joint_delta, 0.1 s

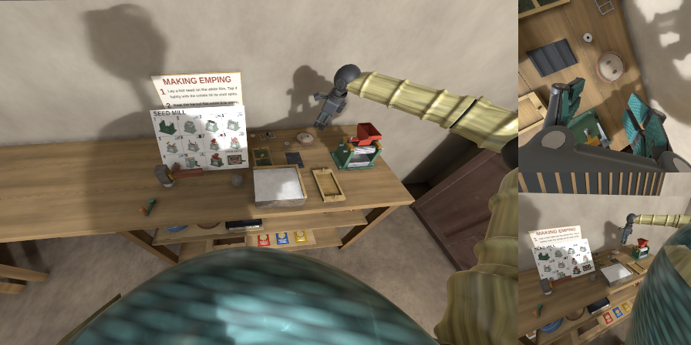R joints 98 42 84 93 84 74 -13, 886 -181 203, 32 7 -95, 87 -43 26, 74. Torso joints 632. Camera 127 11 676, 63 10 -77, 15 -99 0

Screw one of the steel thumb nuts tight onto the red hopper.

R487461485478496489429500
